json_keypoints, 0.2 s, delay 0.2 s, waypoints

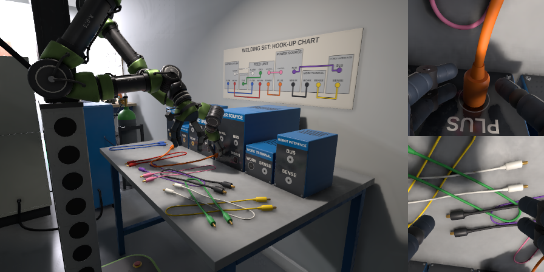R 234 -290 1009, 6 2 -100, -30 95 0, 84, tips 0 -51 146, 12 50 147, -12 50 147. L 551 -47 857, 31 0 -95, 0 100 0, 37, tips 0 28 145, 12 -27 147, -12 -27 147. Base. Camera -185 -999 1230, 55 80 -22, 82 -57 0
{"right": {"points": [227.4, -292.9, 1129.1, 249.7, -339.9, 1009.1, 218.7, -240.8, 1009.5], "thumb": [0.0, -51.1, 146.0], "index": [11.5, 49.8, 147.1], "middle": [-11.5, 49.8, 147.1]}, "left": {"points": [513.3, -47.2, 970.7, 550.7, -18.3, 856.8, 550.8, -75.8, 856.7], "thumb": [0.0, 27.9, 144.7], "index": [11.5, -26.6, 146.6], "middle": [-11.5, -26.8, 146.7]}, "base": [0.0, 0.0, 0.000]}

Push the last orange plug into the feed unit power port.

{"right": {"points": [227.2, -292.1, 1129.4, 249.5, -339.6, 1009.5, 218.3, -240.0, 1009.7], "thumb": [0.0, -50.8, 146.0], "index": [11.5, 50.8, 147.1], "middle": [-11.5, 50.8, 147.1]}, "left": {"points": [507.0, -46.6, 978.0, 544.5, -16.1, 864.1, 544.7, -76.7, 864.0], "thumb": [0.0, 29.2, 144.8], "index": [11.5, -28.0, 146.7], "middle": [-11.5, -28.1, 146.7]}, "base": [0.4, 0.0, 0.000]}
